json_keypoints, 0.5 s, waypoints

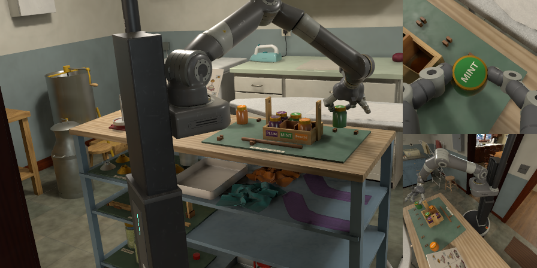R 747 110 140, 27 65 -71, 93 -36 1, 40, tips 0 -33 175, 30 100 174, 0 30 178, -30 105 172. Base. Camera -437 -1302 645, 35 88 -31, 92 -40 -8
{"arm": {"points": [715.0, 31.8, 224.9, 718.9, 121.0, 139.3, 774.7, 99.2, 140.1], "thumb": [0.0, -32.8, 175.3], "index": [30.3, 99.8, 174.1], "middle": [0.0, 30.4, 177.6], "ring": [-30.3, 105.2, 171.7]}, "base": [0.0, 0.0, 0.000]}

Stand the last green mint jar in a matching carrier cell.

{"arm": {"points": [711.6, 33.4, 265.3, 724.0, 119.8, 179.9, 765.5, 102.7, 180.5], "thumb": [0.0, -18.9, 171.5], "index": [30.3, 94.8, 176.1], "middle": [0.0, 8.4, 170.6], "ring": [-30.3, 98.6, 174.6]}, "base": [-0.2, 0.0, 0.000]}
